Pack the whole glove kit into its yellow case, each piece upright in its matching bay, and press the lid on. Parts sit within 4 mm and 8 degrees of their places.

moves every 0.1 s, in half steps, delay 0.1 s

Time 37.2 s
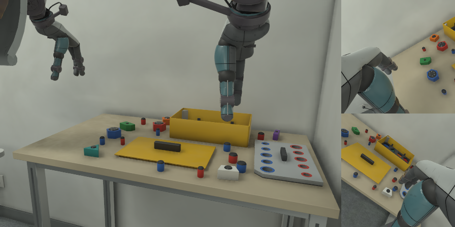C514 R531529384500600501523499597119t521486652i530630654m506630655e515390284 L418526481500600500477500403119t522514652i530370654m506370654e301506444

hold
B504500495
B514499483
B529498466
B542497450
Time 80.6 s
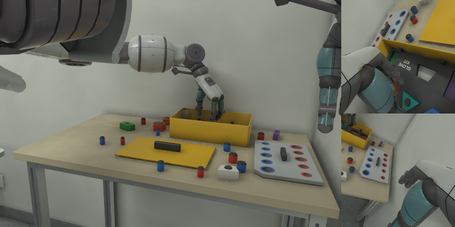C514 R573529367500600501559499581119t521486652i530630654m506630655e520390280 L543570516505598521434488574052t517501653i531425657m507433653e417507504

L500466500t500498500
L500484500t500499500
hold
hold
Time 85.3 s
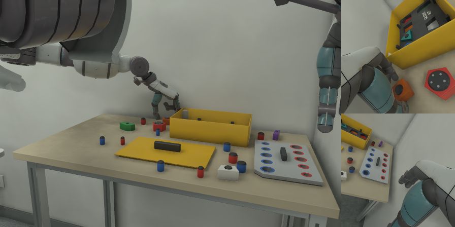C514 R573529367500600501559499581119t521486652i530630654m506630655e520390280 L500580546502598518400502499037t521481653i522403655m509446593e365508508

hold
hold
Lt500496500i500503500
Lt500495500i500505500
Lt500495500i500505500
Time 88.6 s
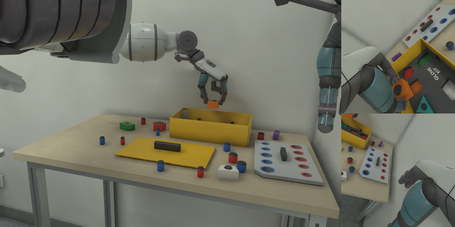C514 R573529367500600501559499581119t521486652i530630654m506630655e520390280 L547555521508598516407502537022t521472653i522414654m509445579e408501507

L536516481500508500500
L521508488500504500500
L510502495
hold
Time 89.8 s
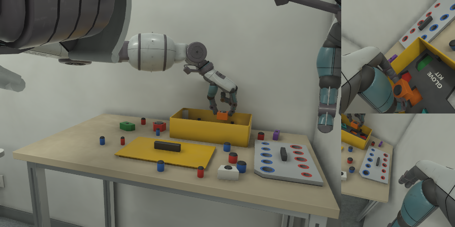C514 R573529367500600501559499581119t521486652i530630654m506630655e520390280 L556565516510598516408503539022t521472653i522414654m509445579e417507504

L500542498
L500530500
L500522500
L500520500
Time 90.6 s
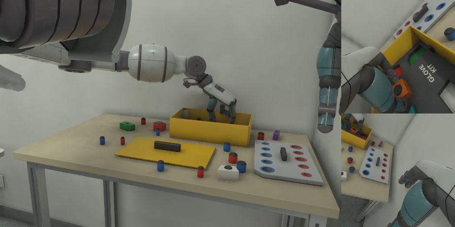C514 R573529367500600501559499581119t521486652i530630654m506630655e520390280 L556578516510598516408503539022t522472653i522414654m509445579e417513502

Lt501495499i501505499
Lt500499500i500501500
Lt500501500i500499500
hold
Lt500501500i500499500
Lt500501500i500499500
Lt500505500i499495500m500500501
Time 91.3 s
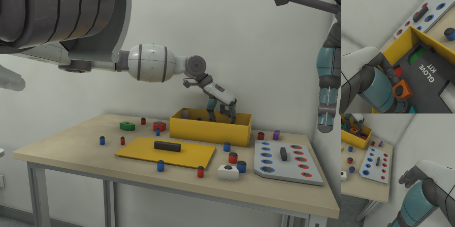C514 R573529367500600501559499581119t521486652i530630654m506630655e520390280 L556578516510598516408503539025t522474653i522413655m509445579e417513502

Lt500506500i499493500m500501506
Lt500504500m500500507
Lm500500507
Lm500500507
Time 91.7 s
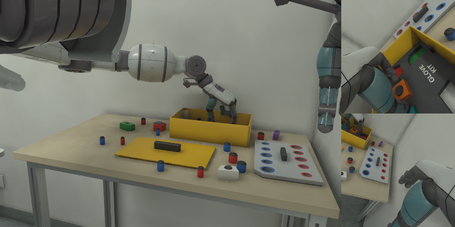C514 R573529367500600501559499581119t521486652i530630654m506630655e520390280 L556578516510598516408503539033t521479653i521406655m509445585e417513502

Lm500501506
L500496500m500500505
L500486500
L500474500
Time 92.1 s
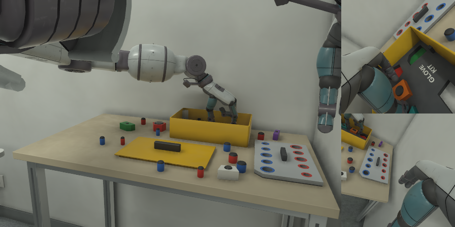C514 R573529367500600501559499581119t521486652i530630654m506630655e520390280 L556577516510598516408503539033t521479653i521405655m509446592e417513502

L500462500
L500454500e497470508
L500446502
L500450502
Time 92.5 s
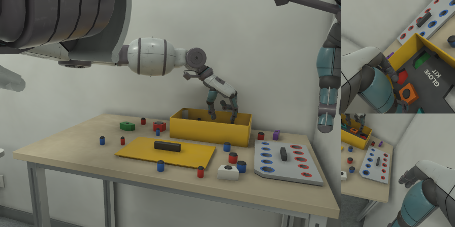C514 R573529367500600501559499581119t521486652i530630654m506630655e520390280 L556570516510598516408503539034t521479653i521405655m509445593e417509503

L500460500
L500478498
L500490500
hold
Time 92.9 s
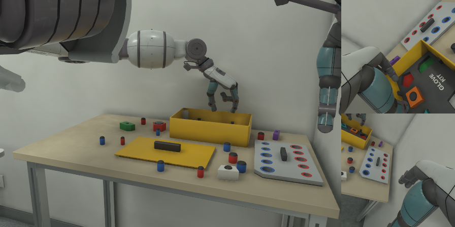C514 R573529367500600501559499581119t521486652i530630654m506630655e520390280 L556562516510598516408503539034t521479653i521405655m509445593e417505504

hold
Lt500493500i502497499
Lt500494501i502497500
Lt500494501i502498500
Lt500494500i502499500
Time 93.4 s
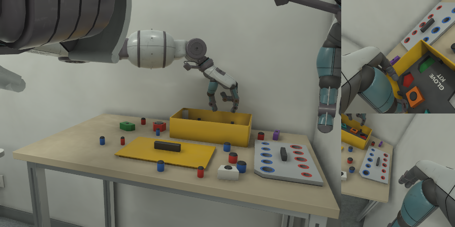C514 R573529367500600501559499581119t521486652i530630654m506630655e520390280 L556562516510598516408503539031t522476653i522404654m509445593e417505504

Lt500492500i502500500
Lt501492500i502500500
Lt501493500i502500500
Lt501492499i502500500
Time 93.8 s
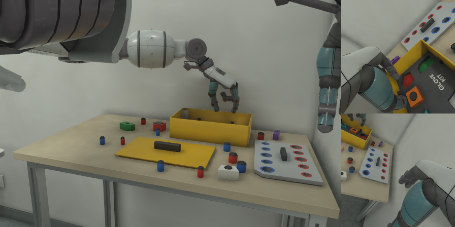C514 R573529367500600501559499581119t521486652i530630654m506630655e520390280 L556562516510598516408503539023t522467654i525403654m509445593e417505504

Lt501492499i502500500
Lt501492499i502500500
Lt501494499i502500500
Lt501497500i502500500
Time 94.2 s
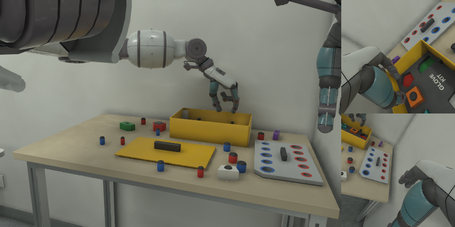C514 R573529367500600501559499581119t521486652i530630654m506630655e520390280 L556562516510598516408503539013t523458653i528403654m509445593e417505504

L502498500t500500501
L512496497500500498500
L527494494502502496500
L549490490502502494500
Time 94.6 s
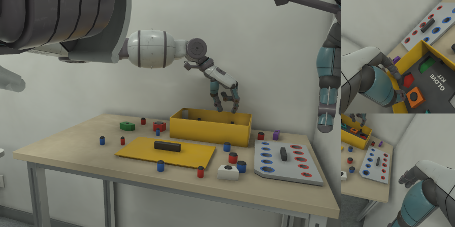C514 R573529367500600501559499581119t521486652i530630654m506630655e520390280 L557561516510598516408503539011t524456654i530403654m509445593e417505504

L567486487503504492500e556498480
L588486480505506488500e570498473
L600488479507506486500e581500466
L608496476505506486500
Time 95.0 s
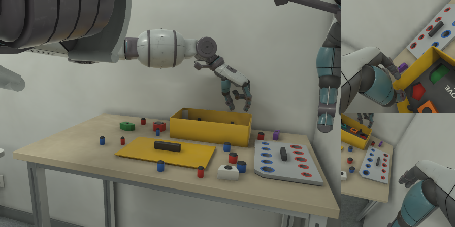C514 R573529367500600501559499581119t521486652i530630654m506630655e520390280 L570559513516597518409508542011t524456654i530403654m509445593e428505500

L610500478505506484500
L602516478505506484500
L590528481505504486500
L565546487505502490500
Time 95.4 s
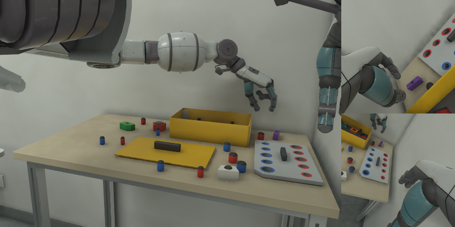C514 R573529367500600501559499581119t521486652i530630654m506630655e520390280 L590558509525595519412514546011t524456654i530403654m509445593e447509489

L543552491505502492500e541524461
L518552497
L506538500
L498522500
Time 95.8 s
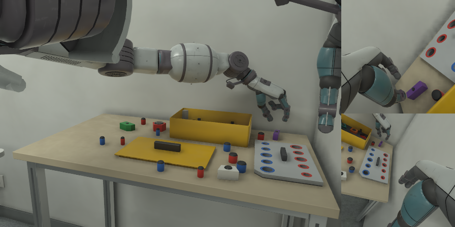C514 R573529367500600501559499581119t521486652i530630654m506630655e520390280 L603568506531593521414518548011t524456654i530403654m509445593e458514480

L500508500
hold
hold
L500512498
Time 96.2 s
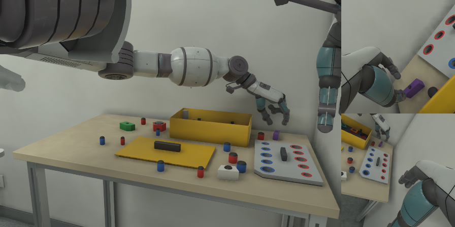C514 R573529367500600501559499581119t521486652i530630654m506630655e520390280 L603571507532593521414518548011t524456654i530403654m509445593e458516479

L498526498
L498540498
L498544502
L496540504
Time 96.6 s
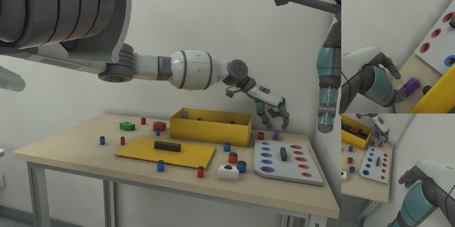C514 R573529367500600501559499581119t521486652i530630654m506630655e520390280 L603576506532593521414518548011t524456654i530403654m509445593e458518478

L492528503
L494512502
hold
L500500500
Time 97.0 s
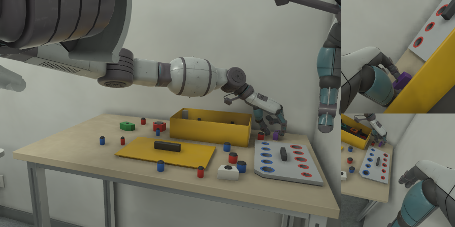C514 R573529367500600501559499581119t521486652i530630654m506630655e520390280 L602582507532593521414518548011t524456654i530403654m509445593e458522477

hold
Lt502490497i500504500
Lt502489497
Lt502489497
Lt502490496i500503500
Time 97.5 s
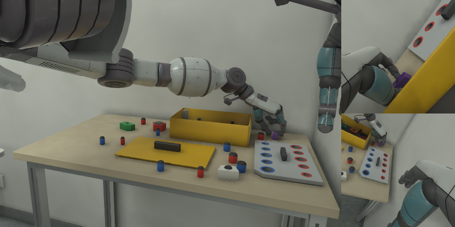C514 R573529367500600501559499581119t521486652i530630654m506630655e520390280 L602582507532593521414518548005t525451653i530405654m509445593e458522477

Lt501492497i500503500
Lt501493497
Lt500491496i500503501
Lt500489495
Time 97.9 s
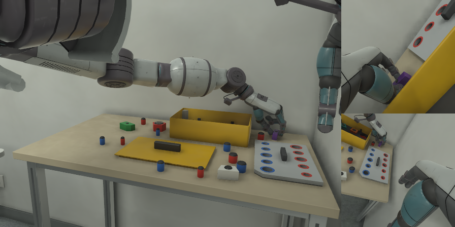C514 R573529367500600501559499581119t521486652i530630654m506630655e520390280 L602582507532593521414518548000t526441649i530406655m509445593e458522477

Lt500489494
Lt500489494
hold
Lt501492496
